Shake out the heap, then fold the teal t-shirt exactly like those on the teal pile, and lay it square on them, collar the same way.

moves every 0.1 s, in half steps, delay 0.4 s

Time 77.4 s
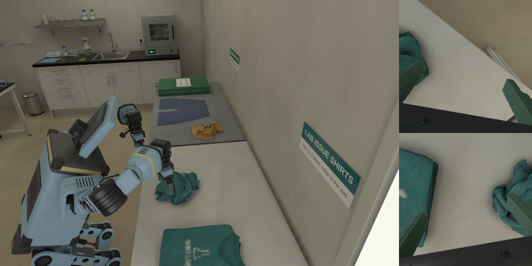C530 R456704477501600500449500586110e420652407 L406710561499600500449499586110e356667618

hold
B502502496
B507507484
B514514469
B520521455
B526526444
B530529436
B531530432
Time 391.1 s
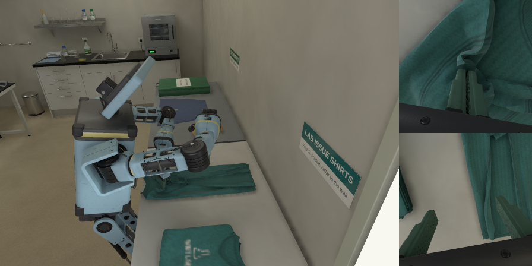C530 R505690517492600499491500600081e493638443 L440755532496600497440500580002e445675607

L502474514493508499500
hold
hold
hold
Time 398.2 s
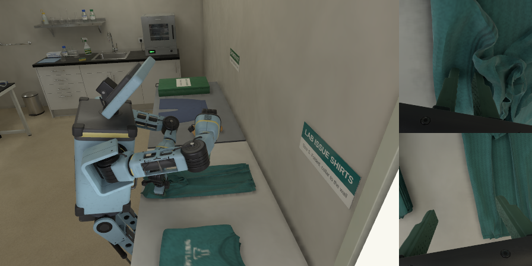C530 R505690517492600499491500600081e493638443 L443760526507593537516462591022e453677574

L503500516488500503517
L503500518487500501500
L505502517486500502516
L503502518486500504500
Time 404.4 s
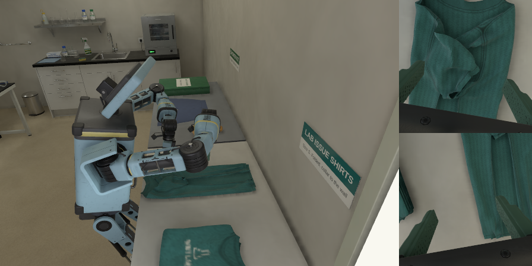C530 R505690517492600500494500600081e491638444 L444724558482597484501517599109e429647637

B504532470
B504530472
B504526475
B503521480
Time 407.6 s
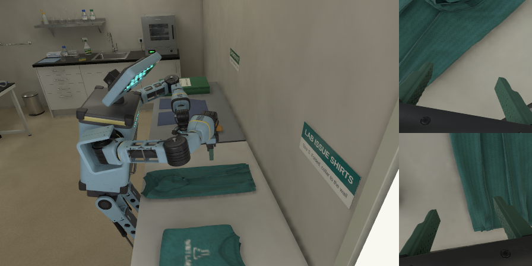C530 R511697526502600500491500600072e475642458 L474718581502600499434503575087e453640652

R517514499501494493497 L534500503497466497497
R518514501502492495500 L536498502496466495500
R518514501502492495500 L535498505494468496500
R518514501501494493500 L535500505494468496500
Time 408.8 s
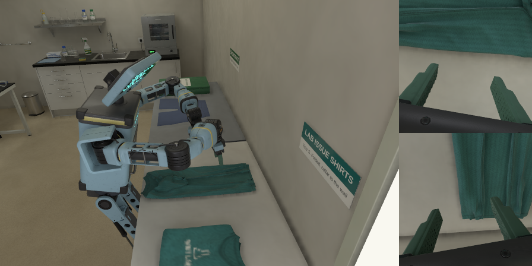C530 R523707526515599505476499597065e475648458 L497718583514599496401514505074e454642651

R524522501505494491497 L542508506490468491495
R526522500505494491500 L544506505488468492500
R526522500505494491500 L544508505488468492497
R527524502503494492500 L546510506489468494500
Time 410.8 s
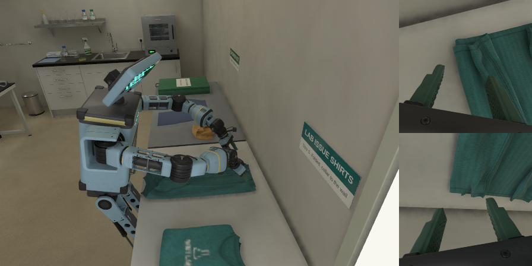C530 R557736525544586525450500587056e476669464 L553739589553583480460503408055e461668637

R500500500
hold
hold
hold
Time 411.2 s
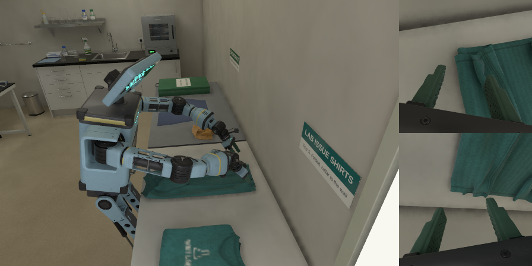C530 R560739524545585527449500586056e476671466 L557741589556580478464499407055e461671635

R506508504503502497500 L504508500499500498500
R511518506504502494504 L510518498498498496500
R519530509506504489500 L516528496498496494500
R524536511507506486503 L519532494499494492497
R524542511508504488500 L520538496499494492500
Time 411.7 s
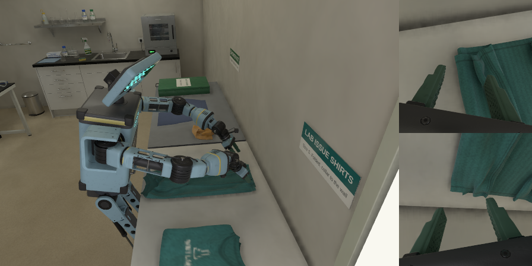C530 R560739525546585527449500586056e476671466 L557741589556580478464500407055e461671635

R523540512508504488500 L520540496497496493500
R520542511506504489500 L520540496497496493500
R520542511505504491500 L517540495499496494500
R517540510504502494500 L514536496500498496500
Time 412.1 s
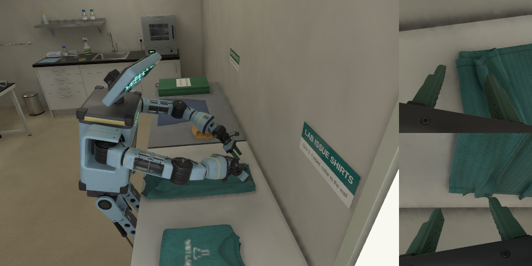C530 R564746527553579529452500588063e475676470 L560748588561577479467500406052e462676630

R512534508502502495500 L512532497498498496500
R509526507502502495500 L510524498498498496500
R509518505 L506520498e496516439
R503512501 L502514499e496508456
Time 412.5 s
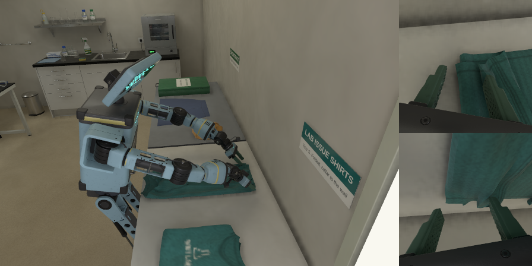C530 R569755529559574531454500589063e473684478 L564756587565573479469500405052e461683621

Le497504482
hold
hold
hold
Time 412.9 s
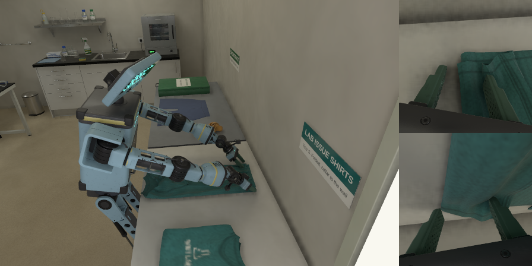C530 R570760530562572531455500589063e470688489 L566760587567571479470499405052e461688608

R501504502500500500490 L497510499503500501492
R500504504498500501490 L497510497503500503483
R500504504498500501490 L497510497
R498504505498500501490 L497510499503500501490
R499504503498500501490 L497510497503500501500
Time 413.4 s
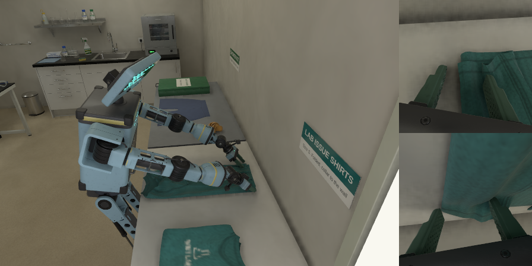C530 R570761530562572531455500589063e470689490 L566760587567571478470499405052e460689607

R498504505498500501490 L496510502503498503490
R498504505498500501490 L497510499503500503490
R498504505498500501490 L496510502503500501492
R500504504498500501490 L496508500
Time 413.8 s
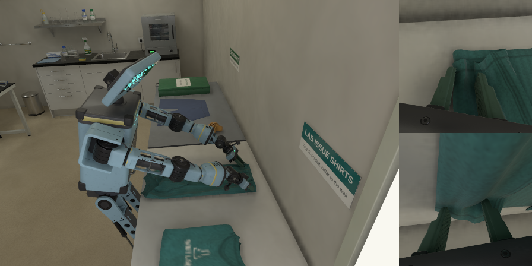C530 R569761531562572532455500589043e470689489 L566760585567571478470499405025e461688608

R500504504498500501490
R498506505498500501492 L497510499
R498506505500500500493 L497508497
L497508497502500504495
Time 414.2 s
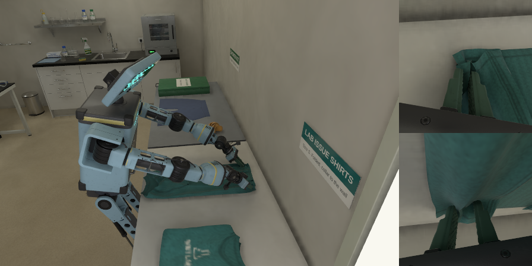C530 R569761532562572532455500589023e471689488 L565760584567571478470499405008e461688610

R498506501499500503495
hold
hold
R497492499498500501500 L496496500503500501500
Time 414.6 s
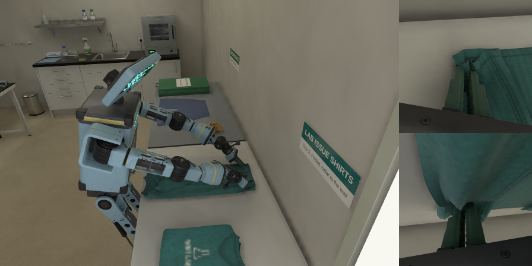C530 R568761534563571532455500589004e470689489 L565760584567571479471499404007e461687611

R493478499496498502500e515474463 L494480501503502503500
R488460497494496501500 L489460500505506502500
R481448495490492502500 L480446500508510503500
R471450493486486504500 L470448500513514505500
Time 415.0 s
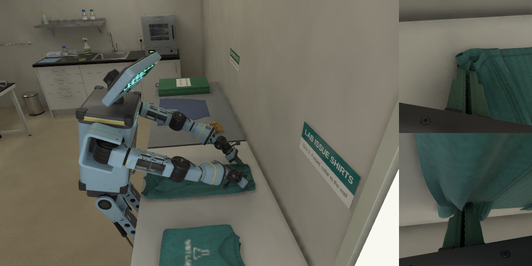C530 R568761534562572532455500589002e471688489 L565760583567571479471499404004e461687610

R469456494484480504500 L468452501516518506500
R476468495486482504500 L476466499513518505500
R483482496490488502500 L482482499509514505500
hold
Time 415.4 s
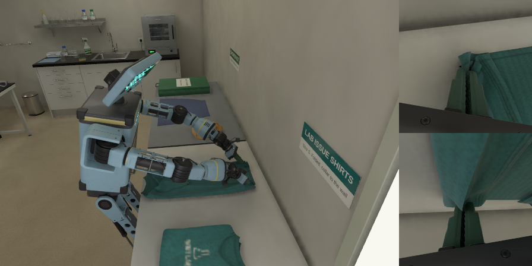C530 R566752534561574530452504587002e474681478 L563753583565573480467503406004e463679621

R497498499
R500500500
hold
hold
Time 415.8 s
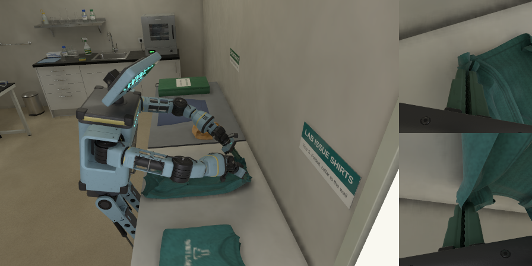C530 R561745533556578530441511580002e475674471 L558745584560577479456511411004e463670629

hold
hold
L499502498
hold
L500502500
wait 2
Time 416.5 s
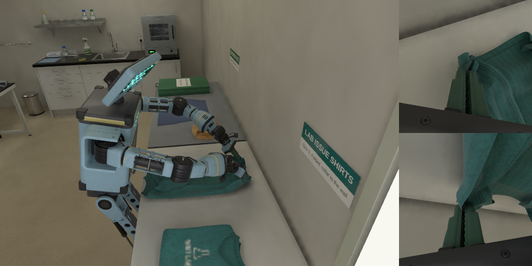C530 R561744533555578530441511580002e475674470 L557744584559578479455511411004e463670629

hold
R507508501504504500500 L506508499497496499500
R517516504508510499500 L515518500492490497500
R524528505512514497500 L524530501490484496500
R530538505514518496500 L529538503487482495500
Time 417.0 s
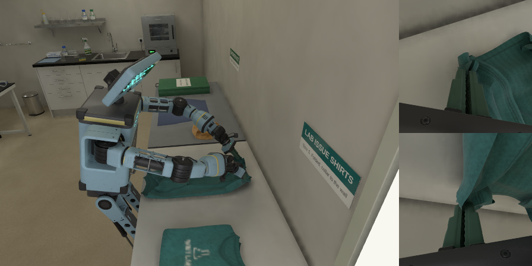C530 R561744533555578530441511580002e475674470 L557745583559578479455511411004e463670629

R528546503514516498500 L524546501487486495500
R520546502513510499500 L519548503490490496500
R513536501506506498500 L512538502495492498500
R506526499502504499500 L505526502497496499500
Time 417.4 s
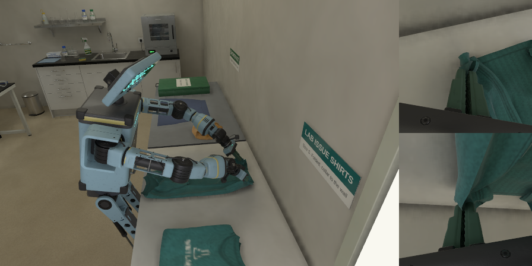C530 R565749533559575531448506585002e475678474 L561749583563575480463506407004e463674625

R502514499502502499500 L501512502
hold
hold
hold
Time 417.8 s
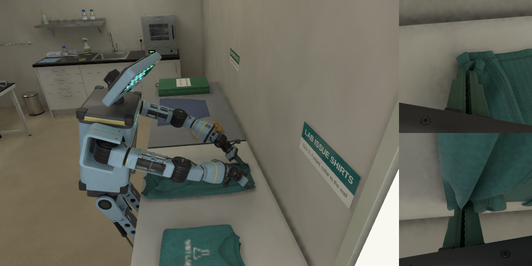C530 R568758533562572531454501589002e472686484 L565758583566572479470500405004e462684615

R501502497500500500511
R504500494500500500540
R506498489501500502540
R505496487500500500538
R503494486
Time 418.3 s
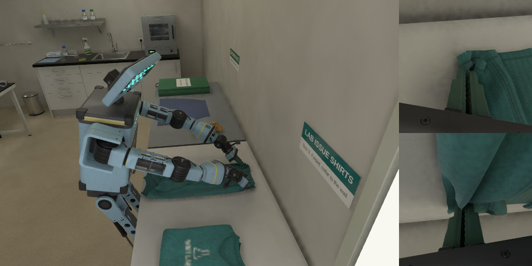C530 R569759533562572531455500589002e471687486 L565759584566572479470500405004e461685614

R499490487500500500515
R496488491
R495486493500500500503
R493486494e507482475
